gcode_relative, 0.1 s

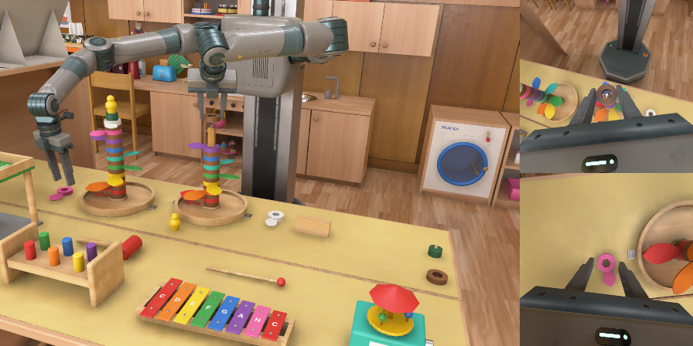R 719 -395 50, -14 2 -99, 14 99 0, 59. L 594 93 314, -53 -31 -79, -50 87 0, 48. Base. Camera 1710 724 639, -86 -36 -37, -40 91 4

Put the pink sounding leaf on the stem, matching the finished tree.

T1 G91 G1 X0.0 Y-0.2 Z-4.8
T2 G91 G1 X-0.4 Y-0.1 Z-2.5 A0.0 B0.0 C0.0 S38.5
